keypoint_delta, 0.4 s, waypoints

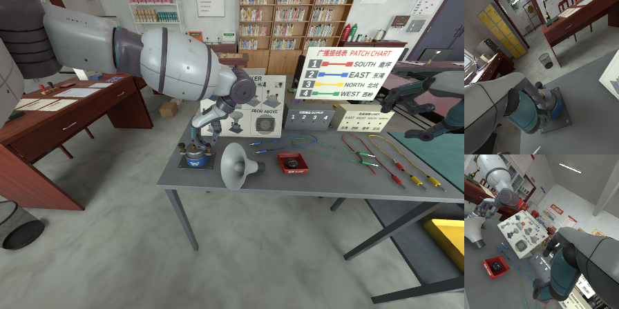R 423 198 353, -13 89 44, -47 -44 76, 38, tips 22 18 144, 22 98 145, 9 54 93. L -97 375 495, -1 100 0, 99 1 11, 14, tips 22 -40 153, 30 -75 154, 6 -76 154. Base. Camera 1273, 0 66 75, 100 0 0

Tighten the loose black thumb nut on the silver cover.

R500500500502501496497497503t500501500i500500500m500500500 L500500499485500484518501513t504462483i499523490m501513494 B500500500
